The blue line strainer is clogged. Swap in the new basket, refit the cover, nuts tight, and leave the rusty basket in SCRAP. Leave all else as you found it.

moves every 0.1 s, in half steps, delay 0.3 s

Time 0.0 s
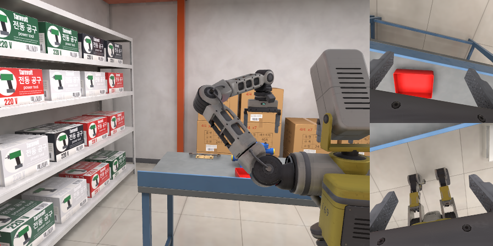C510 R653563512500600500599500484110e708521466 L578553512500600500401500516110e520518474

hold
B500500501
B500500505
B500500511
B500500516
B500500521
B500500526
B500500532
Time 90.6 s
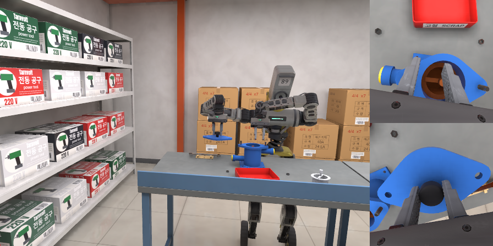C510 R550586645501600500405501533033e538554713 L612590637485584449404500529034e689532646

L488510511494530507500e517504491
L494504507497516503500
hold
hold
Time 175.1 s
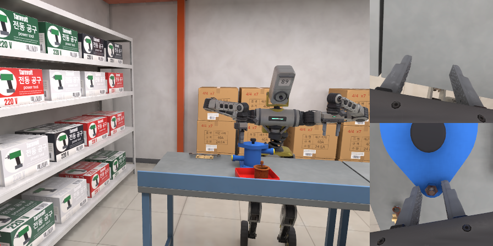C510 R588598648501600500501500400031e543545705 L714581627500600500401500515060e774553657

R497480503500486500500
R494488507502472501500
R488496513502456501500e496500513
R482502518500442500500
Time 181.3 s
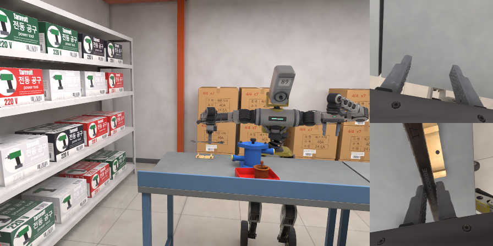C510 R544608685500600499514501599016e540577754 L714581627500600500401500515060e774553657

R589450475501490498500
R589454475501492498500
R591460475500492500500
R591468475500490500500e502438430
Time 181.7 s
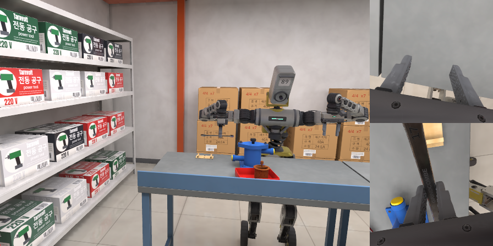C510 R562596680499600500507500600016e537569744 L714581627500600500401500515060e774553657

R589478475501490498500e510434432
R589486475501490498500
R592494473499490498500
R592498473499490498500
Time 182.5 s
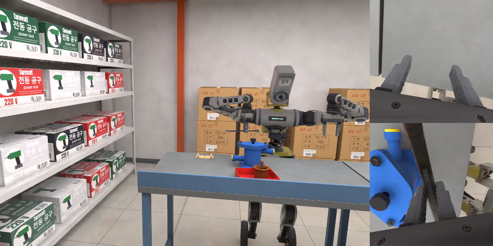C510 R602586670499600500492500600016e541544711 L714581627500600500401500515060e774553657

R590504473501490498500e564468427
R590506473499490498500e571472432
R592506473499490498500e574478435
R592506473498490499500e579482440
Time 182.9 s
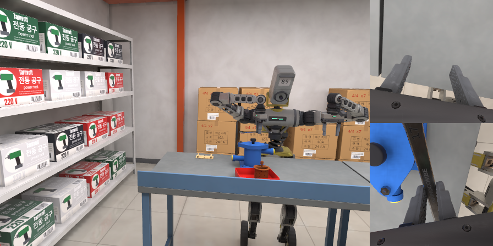C510 R622587665499600500485500599016e553534694 L714581627500600500401500515060e774553657

R590508473498490499500e581488445
R583508475501490498500e575494454
R571510480501492498500
R553514485498492499500 L500500500
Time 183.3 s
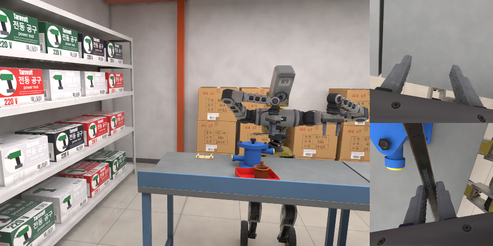C510 R642588659499600500477500597016e570528679 L714582627500600500401500515060e774553657

R535518490498494499500
R519524493500496500500
R507534498
R500534500
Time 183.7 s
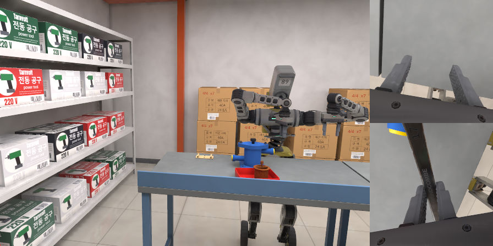C510 R656591655500600500471500596016e585528670 L714581627500600500401500515060e774553657

R498528499
R500518500
hold
hold
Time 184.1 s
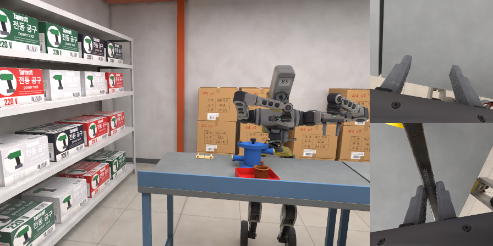C510 R658598655500600500470500595016e588531668 L714581627500600500401500515060e774553657

hold
R496498499
R493500496
R491500495
R490498493
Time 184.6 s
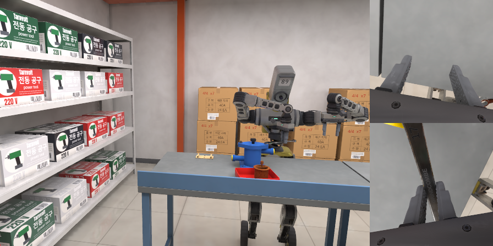C510 R658600655500600500470500595016e588532667 L714581627500600500401500515060e774553657

R490498493
R490500493
R490500493
R492500493
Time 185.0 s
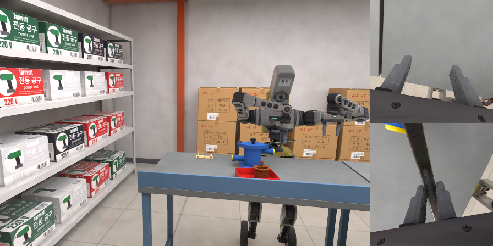C510 R656600654500600500470500595016e586532667 L714581627500600500401500515060e774553657

R492500493
R490498493
R491498495
R495500496
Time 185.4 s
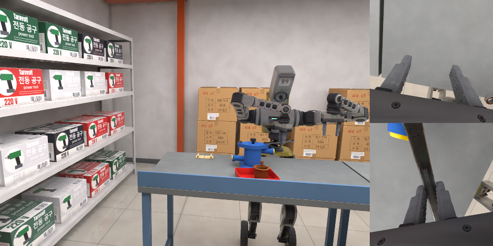C510 R654600652500600500470500595016e584533668 L714581627500600500401500515060e774553657

hold
hold
hold
R500500494498504499500
R502500486498512499500
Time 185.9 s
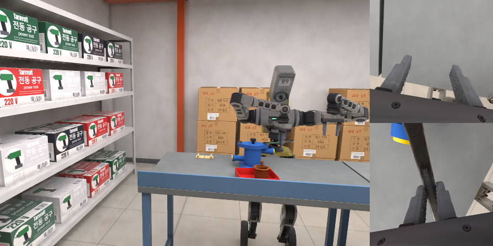C510 R652600651500600500470500595016e583533668 L714581627500600500401500515060e774553657

R504500474500522500500
R505500464500532500500
R504500459500536500500e518494497
R500500458499536502500
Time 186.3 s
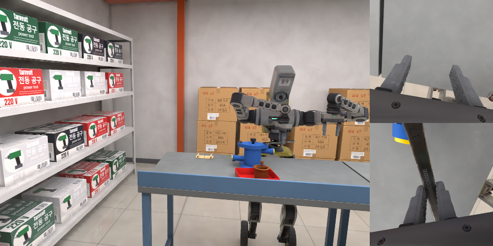C510 R653600650500600500477500597016e584533668 L714581627500600500401500515060e774553657

R498500458499538502500
R494500457498538501500
R492502458498538501500
R490502457498538501500
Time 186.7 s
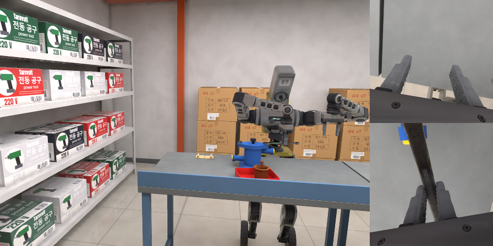C510 R654600642500600501503499600016e587533667 L714581627500600500401500515060e774553657

R486502456498540501500
R484502457498540501500
R479502458498540501500
R477502458498540501500
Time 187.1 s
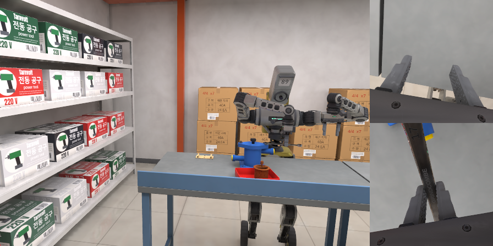C510 R653600634500600501531500595016e589533666 L714581627500600500401500515060e774553657

R473502458498540501500
R470502460498540501500
R468504461499542502500e499496502
R463504462499542502500
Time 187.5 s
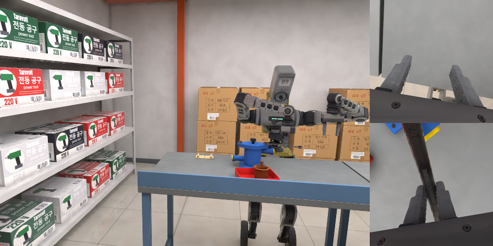C510 R650599627500600500556499583016e590533665 L714581627500600500401500515060e774553657

R461504463497542503500
R458504466497542503500
R455504468497544503500
R452504471499544504500
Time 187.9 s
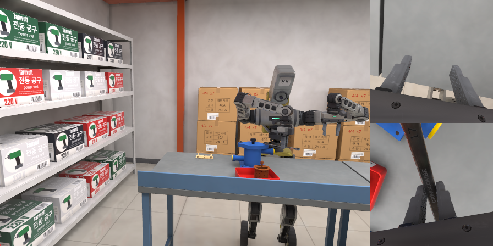C510 R645599620501600501576499565017e590533665 L714581627500600500401500515060e774553657

R449504474499544504500
R447506476499544504500
R444506479499544504500
R443506483498544506500
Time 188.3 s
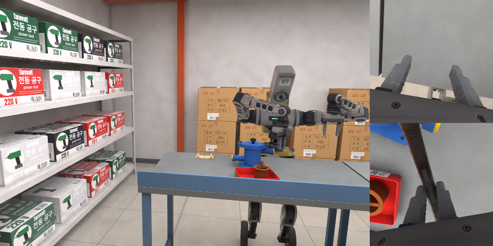C510 R638599616501600501591498541017e588533666 L715581627500600500401500515060e774553657

R439506486498544506500
R438506490498544506500
R435506493500546506500
R436506497501544504500e480488517
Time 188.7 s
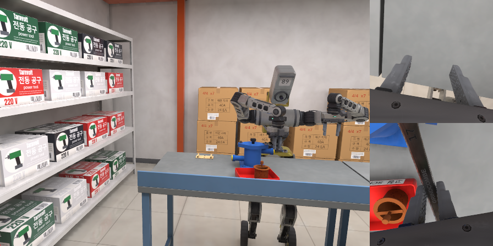C510 R631599613502600500599498514017e584533667 L715581627500600500401500515060e774553657

R434506503500544506500
R433506507500546506500
R434506511502546507500
R433506515504544507500
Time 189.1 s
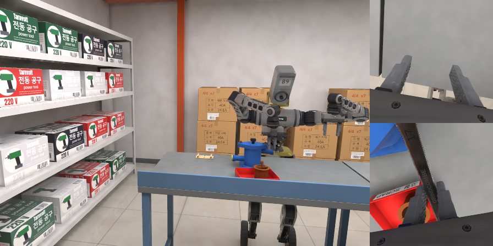C510 R623599612503600500599497486018e580532670 L715582627500600500401500515060e774553657

R433506522504544507500e468500522
R436506525504542507500e464506523
R445506523505534506500
R454506522505524506500
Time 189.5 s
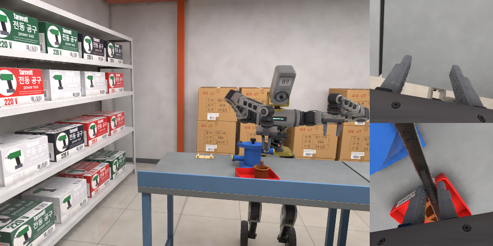C510 R616599614503600499591497458018e576530674 L715582627500600500401500515060e774553657

R461506518506516508500
hold
hold
R476506510504496507500
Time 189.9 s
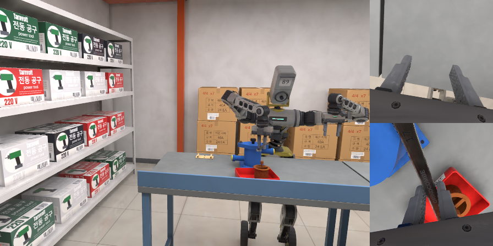C510 R611599616503600498582496443018e571531677 L715582626500600500401500515060e774553657

R487506502504486507500
R497504497505480506500
R504504493505480504500
R503504482501486502500
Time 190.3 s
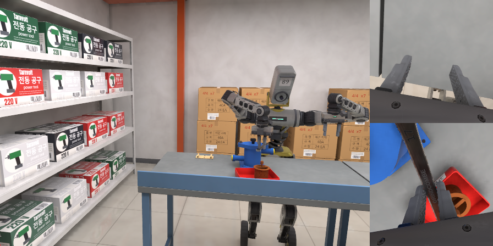C510 R611599616502600498585497447018e571531677 L715582627500600500401500515060e774553657

R500500473 L502500501
R497500470
R495500474
R496500484
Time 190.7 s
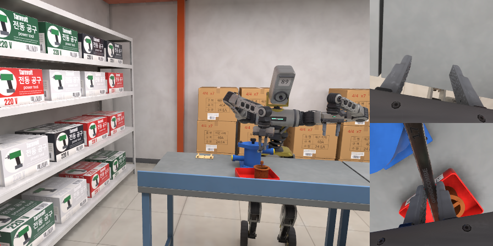C510 R612600613500600500590500456016e574532674 L714581627500600500401500515060e774553657

L498500499
hold
hold
R500482500
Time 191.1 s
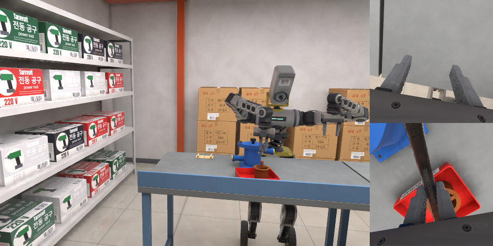C510 R611600608500600500590500457016e577534671 L714581627500600500401500515060e774553657

R500464500
R500448500
R499442502
R499450502502494501500
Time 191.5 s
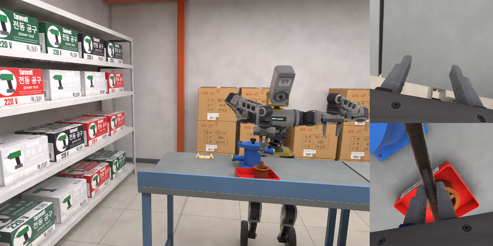C510 R611597608500600500590500457016e577534671 L714581627500600500401500515060e774553657

R499466504502484501500
R494478507500474500500
R491486510500466500500
R490494512500462500500
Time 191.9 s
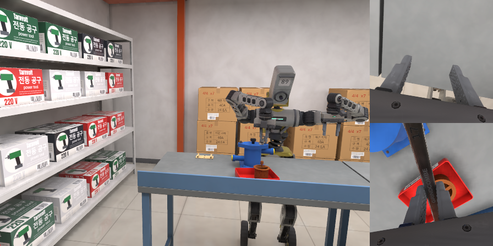C510 R611586608500600500592500461016e578530672 L714581627500600500401500515060e774553657

R490498514500462500500
R489500515501464498500e484498512
R489500515501464498500
R489504515500464500500
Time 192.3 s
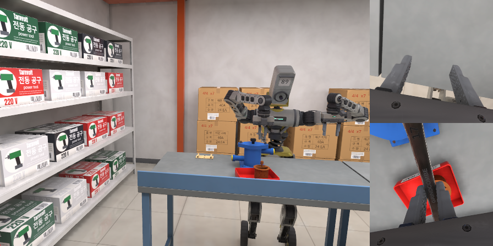C510 R609584611500600500599500486016e576530674 L714581627500600500401500515060e774553657

R488506513502464501500
R490508512502464501500
R493510510500464500500
R493514508500470500500
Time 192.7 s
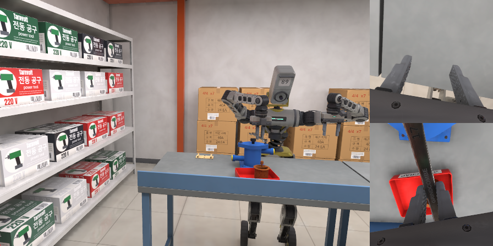C510 R606585614500600500599500514016e572530677 L714581627500600500401500515060e774553657

R496518505500480500500
R499528502500490500500
R500536500
R500540500
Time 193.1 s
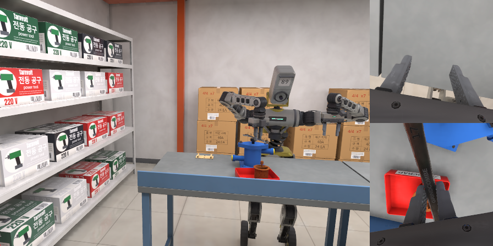C510 R605587616500600500592500538016e568532678 L714581627500600500401500515060e774553657

R500538500
R500532500
R500524500
R500512500
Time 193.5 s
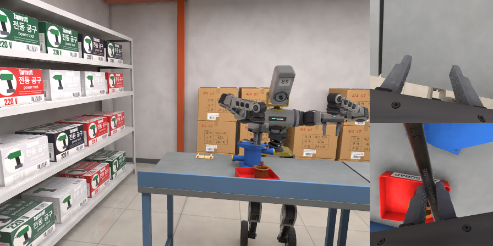C510 R605595616500600500591500541016e567535677 L714581627500600500401500515060e774553657

hold
hold
R499498502
R496498505
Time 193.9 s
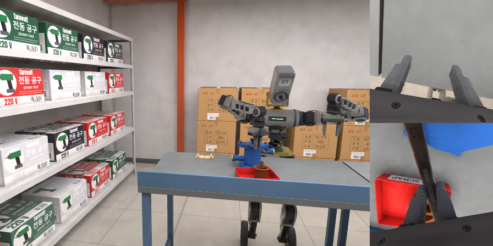C510 R605600616500600500591500540016e566538676 L714581627500600500401500515060e774553657

R493500508
R493500508
R493498508
R493498508
R493500510e495492509
